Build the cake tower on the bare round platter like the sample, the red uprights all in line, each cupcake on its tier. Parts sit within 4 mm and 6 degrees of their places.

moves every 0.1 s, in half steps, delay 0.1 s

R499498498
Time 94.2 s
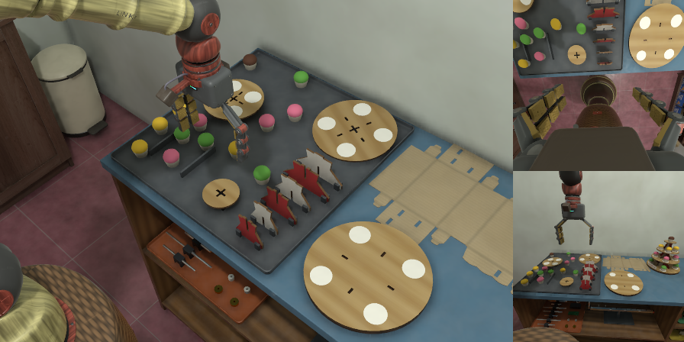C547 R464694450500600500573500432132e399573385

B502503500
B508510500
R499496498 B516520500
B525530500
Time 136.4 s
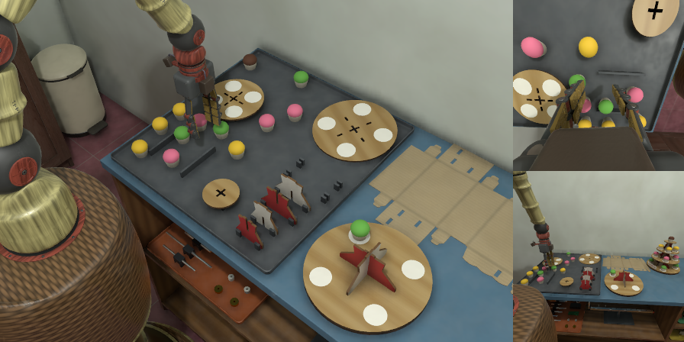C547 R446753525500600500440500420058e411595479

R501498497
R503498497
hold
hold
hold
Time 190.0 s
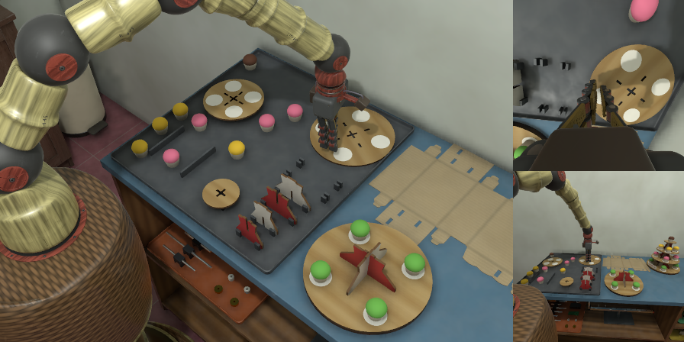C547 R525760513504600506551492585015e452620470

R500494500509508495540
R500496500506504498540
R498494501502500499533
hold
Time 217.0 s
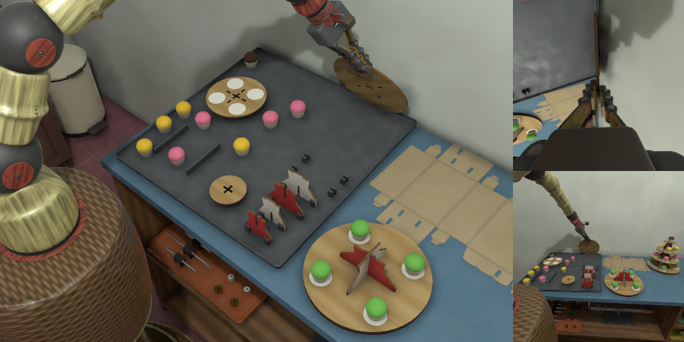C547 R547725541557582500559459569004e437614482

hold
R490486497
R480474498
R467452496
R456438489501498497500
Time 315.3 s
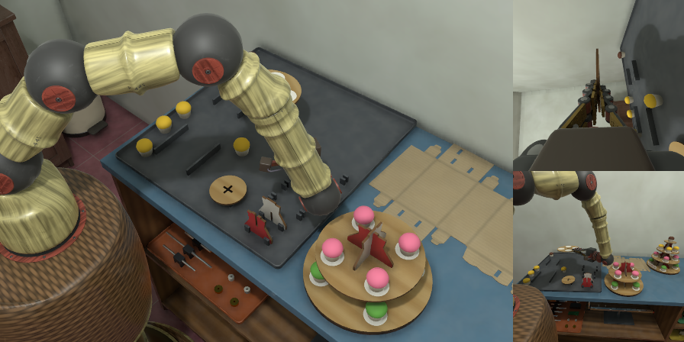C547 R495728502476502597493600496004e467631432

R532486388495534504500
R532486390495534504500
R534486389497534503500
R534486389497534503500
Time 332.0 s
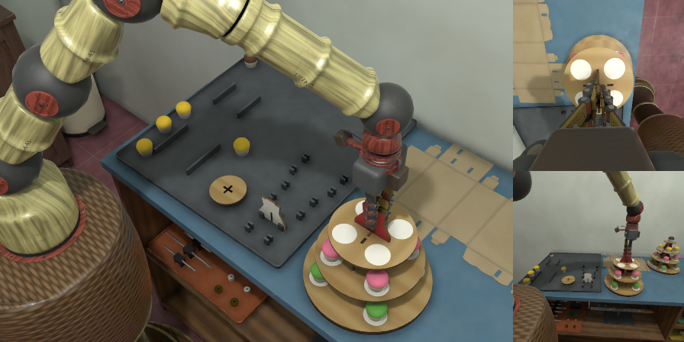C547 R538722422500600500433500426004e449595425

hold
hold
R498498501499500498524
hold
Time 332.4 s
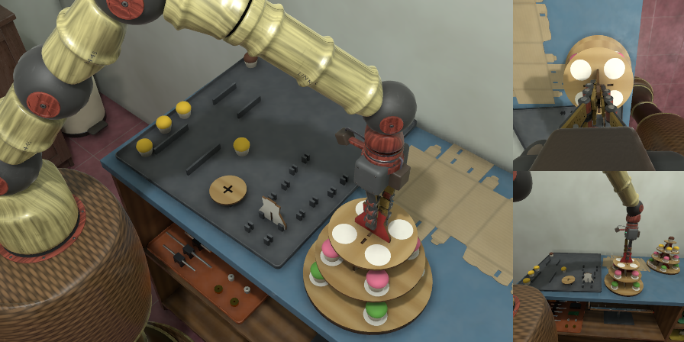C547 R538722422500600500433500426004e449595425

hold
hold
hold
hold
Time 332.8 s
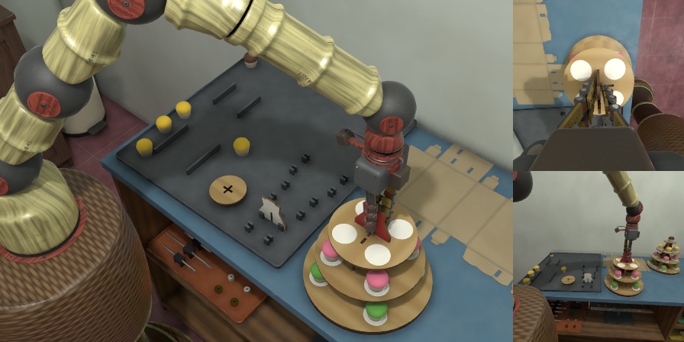C547 R538723422500600500433500426023e449595425

R496496499
hold
hold
hold
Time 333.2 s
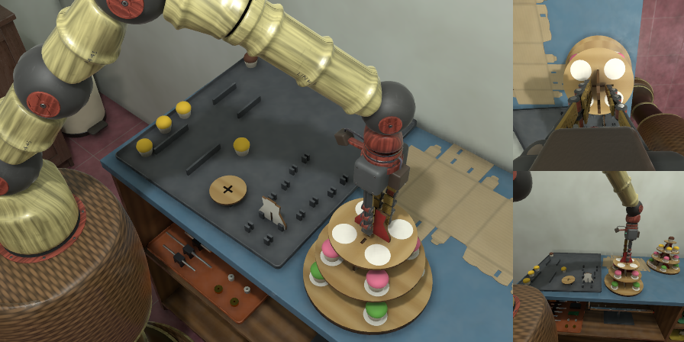C547 R538723422500600500433500426030e449595425

hold
hold
hold
hold
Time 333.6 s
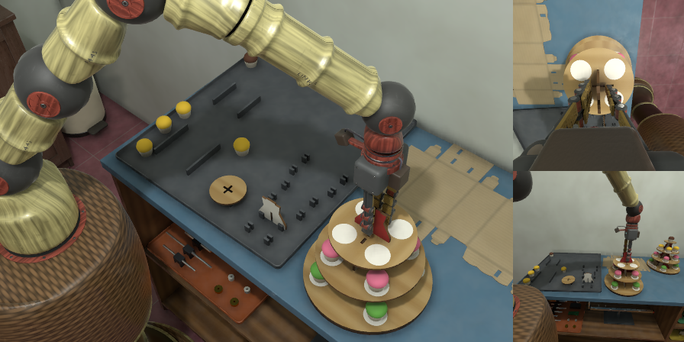C547 R538723422500600500433500426030e449595425

hold
hold
hold
hold
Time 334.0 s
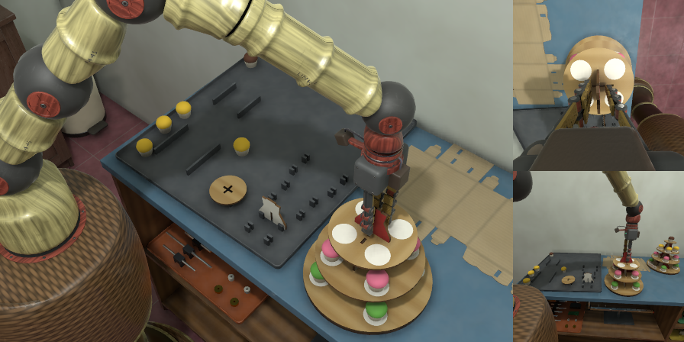C547 R538723422500600500433500426030e449595425

R496484501502500499500
R496466501
R498438501
R494418502
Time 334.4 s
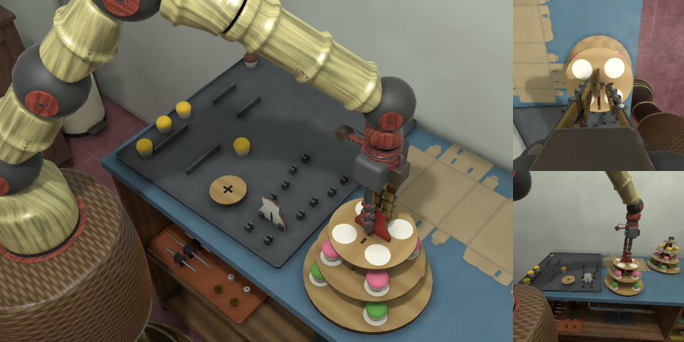C547 R538717423501600501433501426030e446593425

R482406510
R465416522500500500492
R445460542
R428514554501498502500
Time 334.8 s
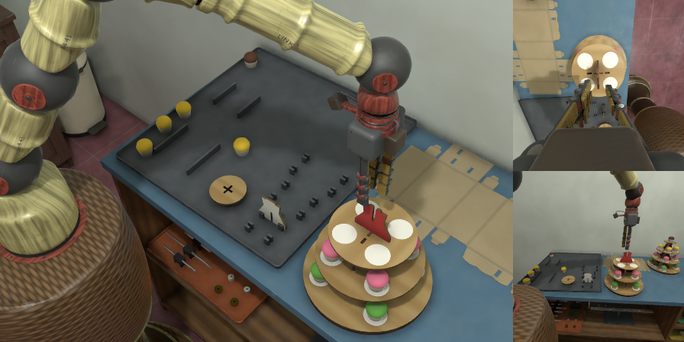C547 R532702427502600501433502426030e436585428

R421552561
R424558557
R426560555
R423560554500498500500
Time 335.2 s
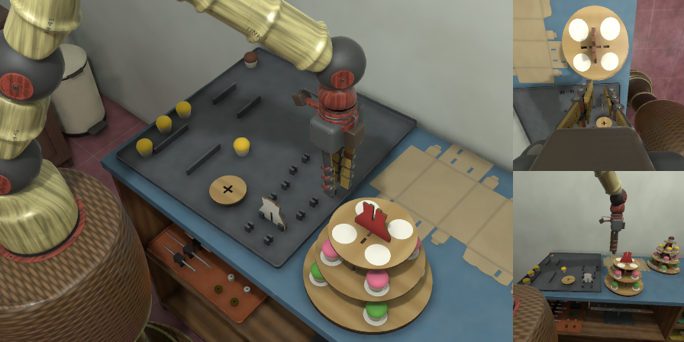C547 R517714439501600500433501425022e431582432

R424560555
R424560555
R426562555501500502500
R431564551
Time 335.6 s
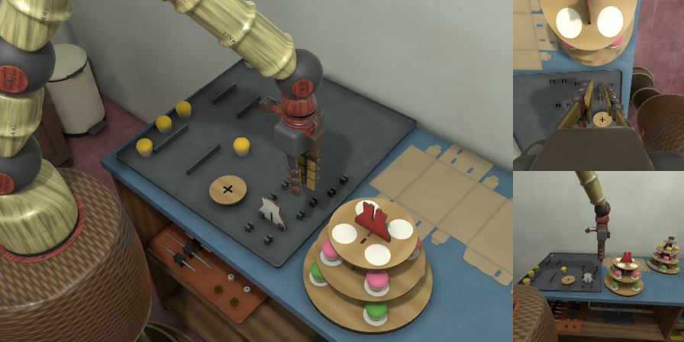C547 R501727450500600500434500425022e429581438

R446570540
R464570525
R482558510
R493536504
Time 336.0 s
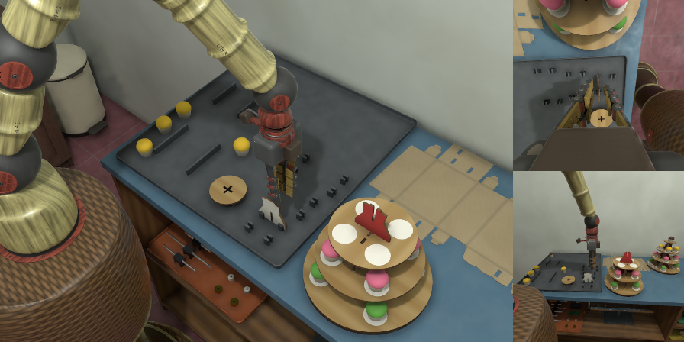C547 R494742456500600500434499425022e435586442

R496514501
hold
hold
hold
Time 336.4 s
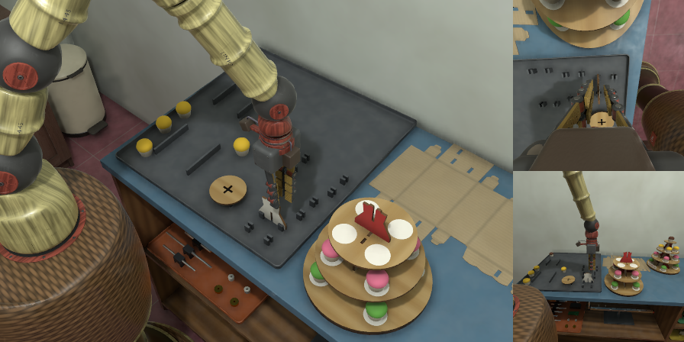C547 R493744456500600500434500425022e436587443

R500508500
R500522500500498500500
R497540499
R496554499
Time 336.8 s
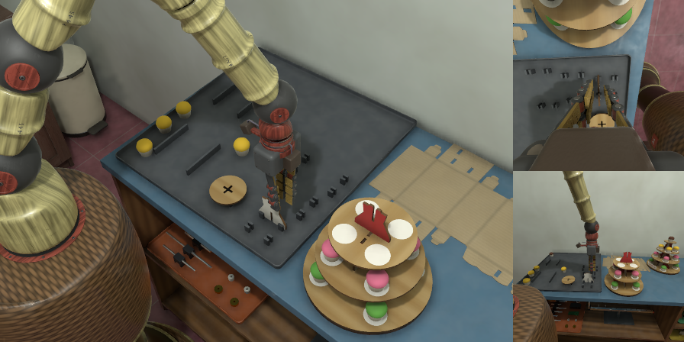C547 R494749456500600500435500424022e440590443

R496562499
R496560501
R498546501
R498528501
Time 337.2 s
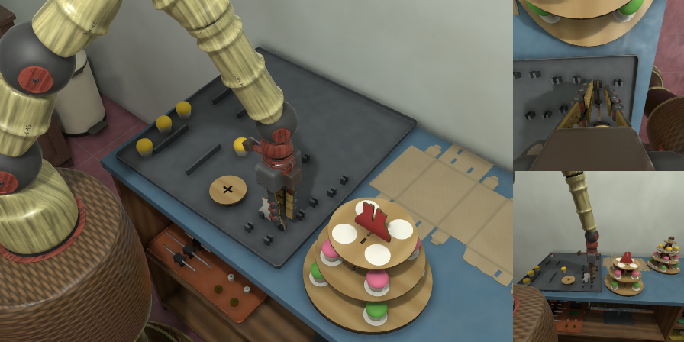C547 R494761457499600500435499424022e448598445

R497512499
hold
hold
R498496501499500498478
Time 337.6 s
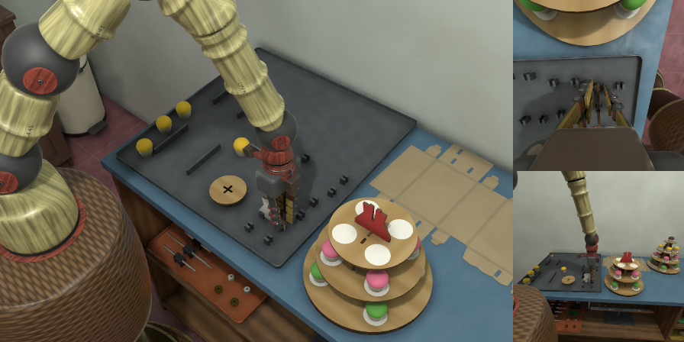C547 R493763456500600500435500424022e449599445

hold
R496496501
hold
hold
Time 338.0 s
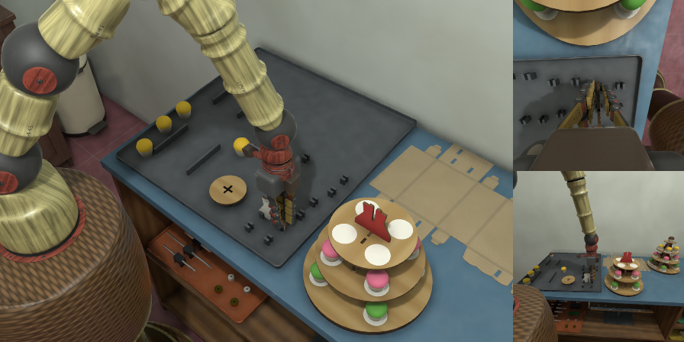C547 R493763457500600500435500424009e449599446

hold
hold
hold
hold
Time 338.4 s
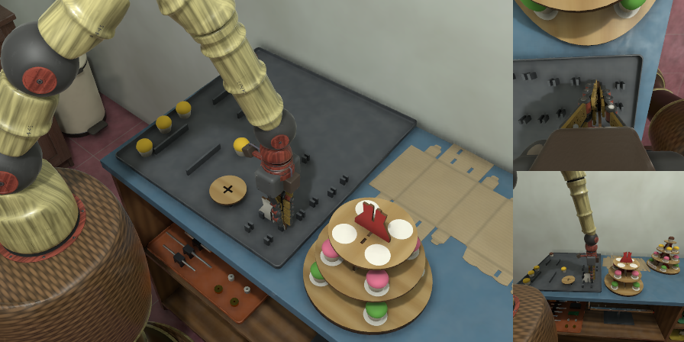C547 R493763457500600500435500424004e449599446

hold
R497484499
R497470499
R497454499
R496444499
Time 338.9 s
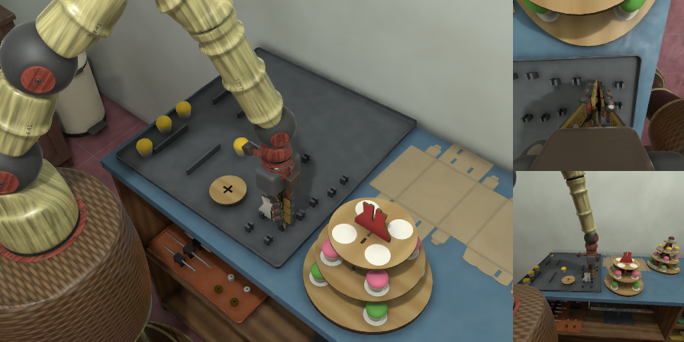C547 R494760456501600500435500424004e445595445

R498428501501498502500
R503416497501496502500
R514404491501486502500
R524402483500476500500
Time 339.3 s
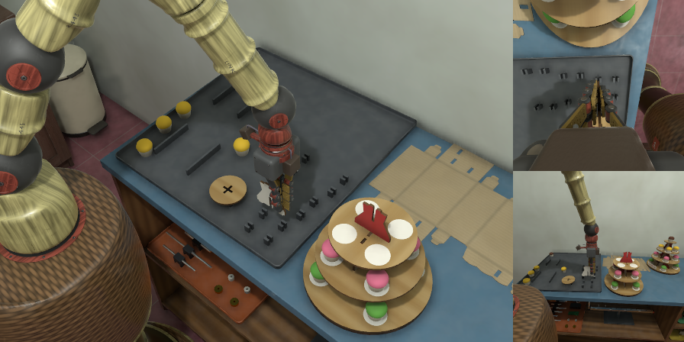C547 R494745456500600500436500423004e435587442

R535416480500468500500
R540438474498464501500
R543452473498460501500
R542456473498460501500
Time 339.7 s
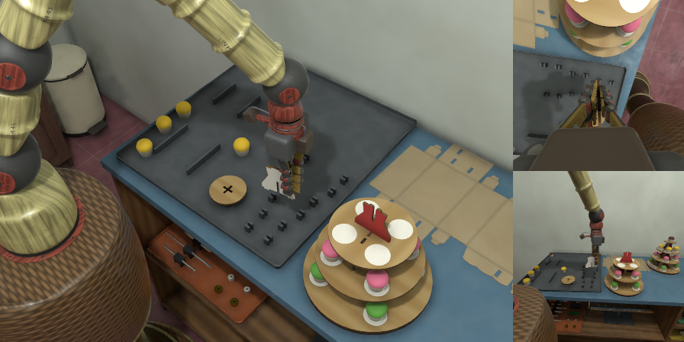C547 R502729452500600500456500410004e431583438

R540456476500460500500
R540454476500460500500
R540454474500462500500
R542456473499462498500
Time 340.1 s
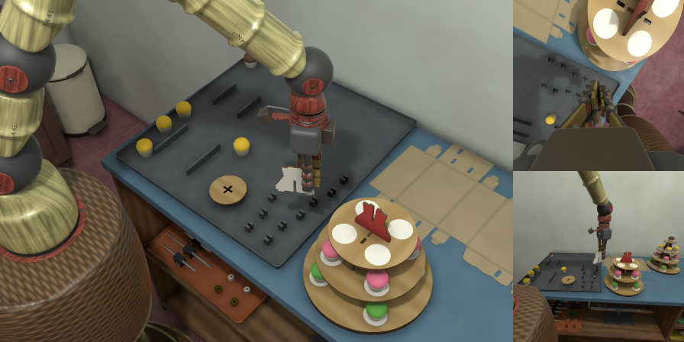C547 R511721446499600500484500401004e432583435

R542456473499460498500
R540456474500460500500
R540456476500462500500
R540456474499462498500
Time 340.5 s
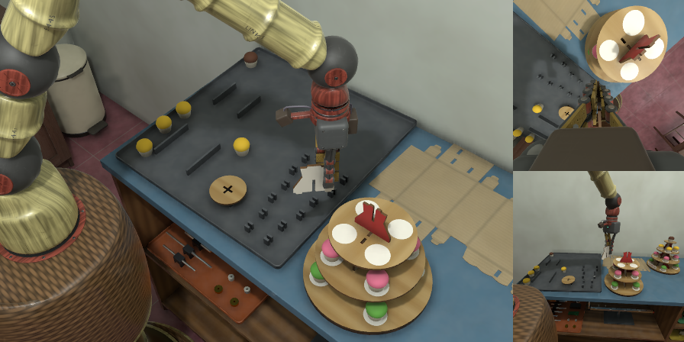C547 R520712441499600500512501401004e433583433

R540456474499460498500
R538456474500460500500
R540454476498462501500
R542454473498462501500
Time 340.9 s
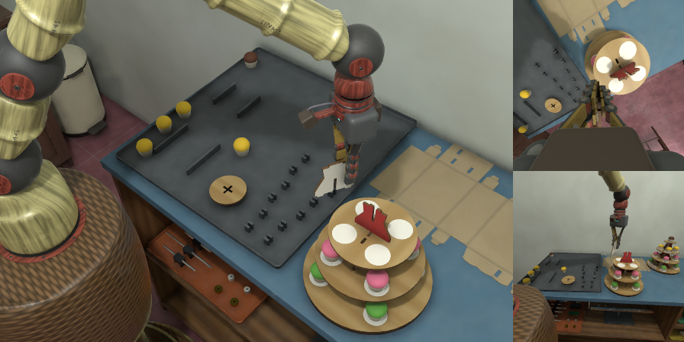C547 R529704436499600500539501408004e436585431

R540456474499460498500
R538456474499460498500
R536458475500464500500
R533462478500468500500
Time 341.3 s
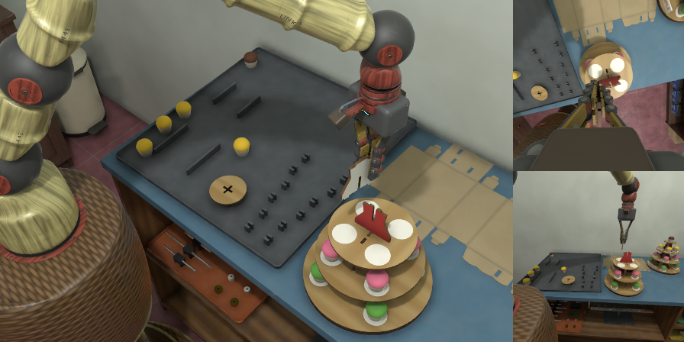C547 R538695431500600500563500423004e440587429

R523474486500476500500
R514480491499486498500
R503488497499494498500
hold
